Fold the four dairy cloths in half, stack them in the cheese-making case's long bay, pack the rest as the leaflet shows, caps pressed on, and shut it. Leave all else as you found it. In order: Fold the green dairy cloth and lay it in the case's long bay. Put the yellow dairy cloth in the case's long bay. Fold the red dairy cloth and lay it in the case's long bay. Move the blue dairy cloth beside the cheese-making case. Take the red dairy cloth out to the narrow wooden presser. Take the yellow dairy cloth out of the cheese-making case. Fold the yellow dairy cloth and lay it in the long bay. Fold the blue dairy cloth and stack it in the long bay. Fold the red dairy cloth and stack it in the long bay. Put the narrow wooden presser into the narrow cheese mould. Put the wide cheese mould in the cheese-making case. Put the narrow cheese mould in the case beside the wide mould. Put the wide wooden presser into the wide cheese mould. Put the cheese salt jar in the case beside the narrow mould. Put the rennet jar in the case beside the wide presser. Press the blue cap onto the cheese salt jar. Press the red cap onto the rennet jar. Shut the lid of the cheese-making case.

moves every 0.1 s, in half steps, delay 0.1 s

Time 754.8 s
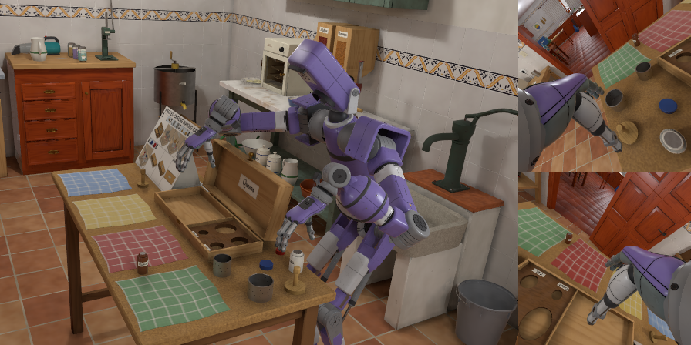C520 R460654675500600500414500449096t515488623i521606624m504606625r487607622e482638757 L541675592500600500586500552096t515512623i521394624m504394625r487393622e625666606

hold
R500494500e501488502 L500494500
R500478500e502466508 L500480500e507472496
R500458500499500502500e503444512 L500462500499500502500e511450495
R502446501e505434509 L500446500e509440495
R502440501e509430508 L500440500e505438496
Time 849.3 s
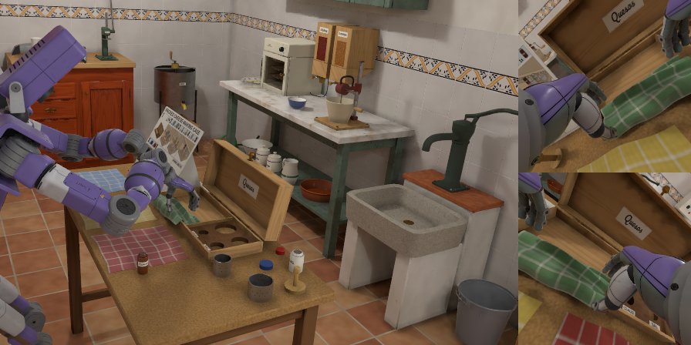C520 R445696679500600500587499550062t515508624i521586626m504585625r488586621e414666594 L423696718500600500414500450062t515492624i521414625m504415625r487414621e333667733

R485498492 L487498491
R490498495 L491498497
L496500499
hold
hold
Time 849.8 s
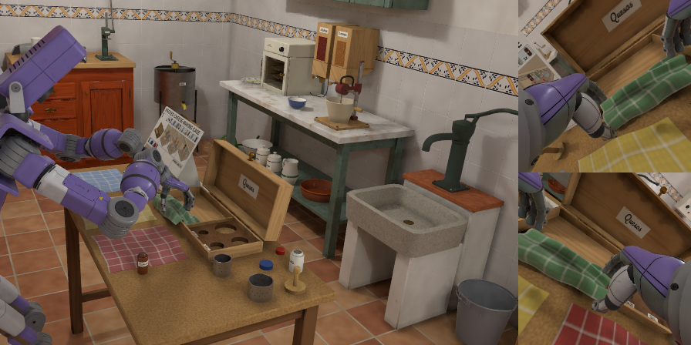C520 R442695677500600500587500550062t515508624i521586626m504585625r488586621e413667592 L419695716500600500414500450062t515492624i521414625m504415625r487414621e331667733

hold
R498502499t500497500i500503500m500503500r500503500 L498502499t500503500i500498500m500498500r500498500
R494506495t500492500i500508500m500508500r500508500 L494506495t500508500i500493500m500492500r500492500
R491512492 L491512492
R487516491 L489514491i500495500
R487518491 L488518493
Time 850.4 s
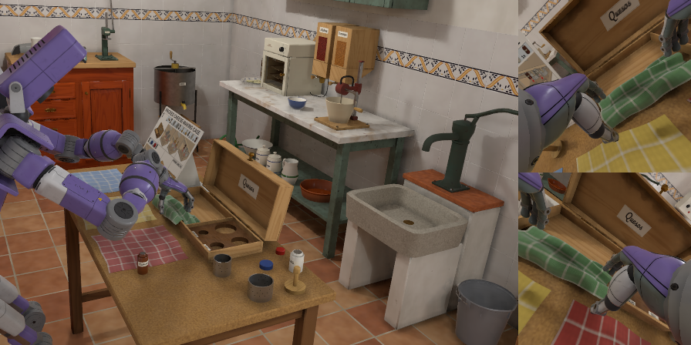C520 R440697676500600500587500550076t515502624i521593626m504593625r488593621e413667591 L418697715500600500414500450076t515498624i521408625m504407626r487407622e330668733

R489518491 L489520493500502500500
R492522494 L492522494
R497524497 L497524497
R500526500 L500524500
R500526500 L501524502
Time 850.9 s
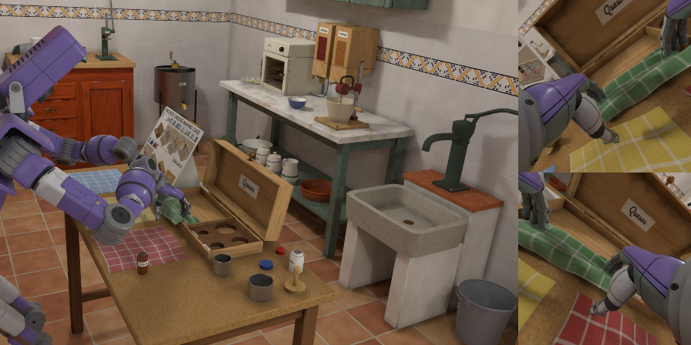C520 R438702675500600500587500550078t515501624i521593626m504593625r488593621e411670588 L416702714500600500413500451078t515500624i521407625m504407625r487406621e327671733

R500526500 L500524500
R500524500 L500524500
R501518502 L505518503
R502514501 L511514507
R505506503 L513506509
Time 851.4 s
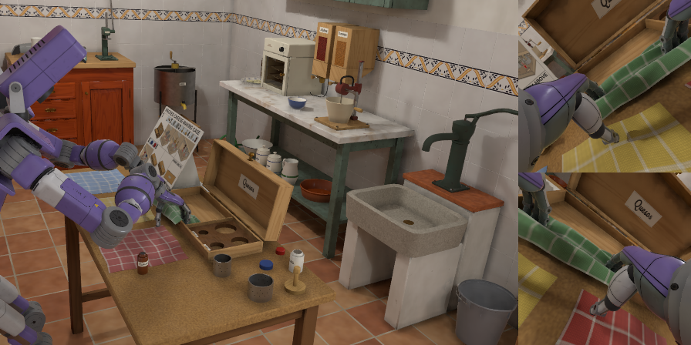C520 R438708675500600500587500550078t515501624i521593626m504593625r488593621e410672588 L417708714500600500413500450078t515500624i521407625m504407625r487406621e326673732

R506502505 L515502508
R505500503 L512500507
R502500501 L508500506
hold
Rm501501500
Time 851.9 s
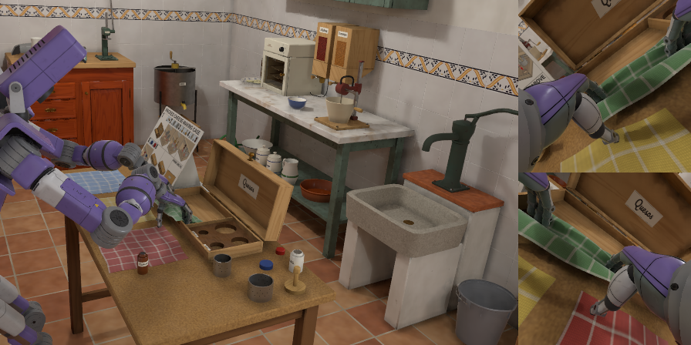C520 R439709675500600500587500550078t515501624i521593626m504593625r488593621e409673588 L420708716500600500413500451078t515500624i521407625m504407625r487406621e328673731

hold
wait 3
R502498501t500506500i500496500m499494500r500494500 L502502501501500496500t500494500i500506500m500505500r500506500
R505496503t500512500i500490500m499489500r500488500 L505504503504500493500t500488500i500512500m500511500r500512500
R506498505t500512500i500490500m500488500r500487500 L505502503505500490500t500487500i500513500m500512500r500512500
R506498505t500512500i500490500m500488500r500488500 L505500503505500490500t500488500i500512500m500512500r500512500
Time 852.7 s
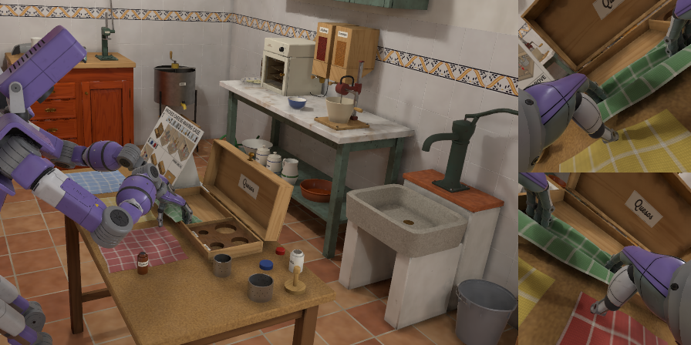C520 R440708676500600500587500550068t515505624i521589626m504588625r488588621e410672589 L420709716503600501413503451067t515494624i521413625m504411625r487412621e327673731

R505500503t500511500i500490500m500488500r500488500 L505500503t500497500i500502500m500501500r500506500
R507500502t500510500i500489500m500488500r500489500 L505502503501500498500t501487498i500507499m500503499r500505500
R507500502t500509500i500488500m500495500r500495500 L507502502t500499500i500503500m500504500
R505498503t500502500i500493500m500495500r500496500e507492502 L507500502i500501500m500501500r500503500
R505498503t500503500i500495500 L506498505t500490498i500507499m500505499r500505500e506492505
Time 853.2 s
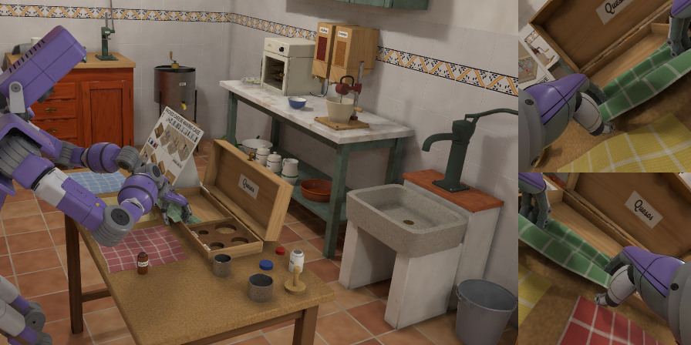C520 R441708677500600500587500550035t515522624i521572626m504571625r488571621e410672590 L422709717508600504413509451041t516479624i521425625m504422625r487424622e327674731

R505500503i500497499m500498499r500495500 L506500505t502476494i500514497m500507498r500505500
R506500505t500511498i499492498m500497499r500494500 L506500505
R506500505t500501500i500498500m500499500r500499500 L507500504t501490498i500507499m500506500r500505500
R505500503t500507498i500495499m500498500r500496500 Lt500497500i500500501r500505500
R505500503t500496501i500504501m500501501r500504500 Lt500499501i500497502m500501501r500505500
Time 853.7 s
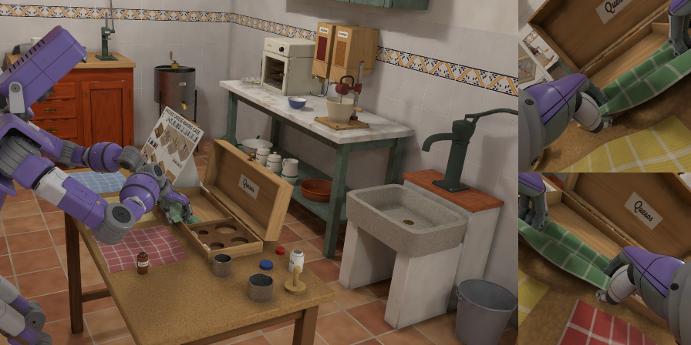C520 R443708677500600500587500550021t515529624i521564625m504567625r488565621e411671591 L423709718507600504413508451019t516468622i521438622m504430624r487430622e328673731

R506500505r500503500 Lt500500501r500504500
R506500505 Lt500500501m500500501r500503500
R505500503i500501500 Lt500500501
R505498503 Lt500501500r500502500
R502494501501500498500 L500492500i500499501m500501500r500502500
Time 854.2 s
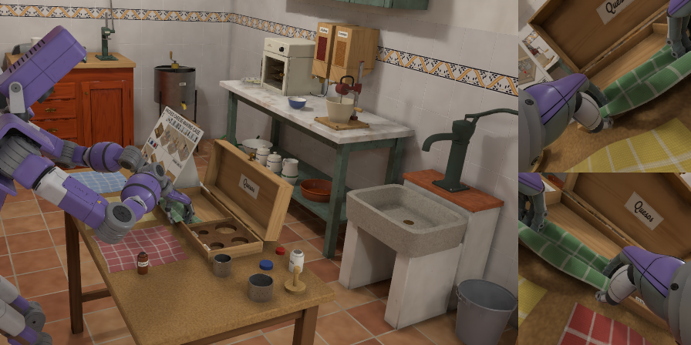C520 R444708678500600500587500550027t515526624i521568626m504568626r488568621e411671592 L424709718508600504413509451023t515472624i521435624m504431625r487436621e328673731

R500488500503500495500 L500486500
R499486498503500495500 L500482500
R500486500503500495500 L500482500t500508501i500492500m500495500r500490500
R500486500503500495500 L500482500t500509501i500491500m500493500r500487500
R500490500 L500490500i500492500r500490500
